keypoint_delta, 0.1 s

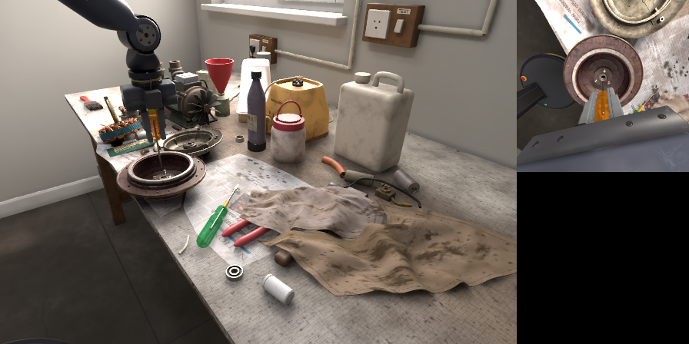R -242 311 727, 0 100 0, 87 0 48, 19. Base. Camera 461, 0 49 87, 100 0 0

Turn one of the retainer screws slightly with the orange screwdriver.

R500504501523500501476500497 B500500500
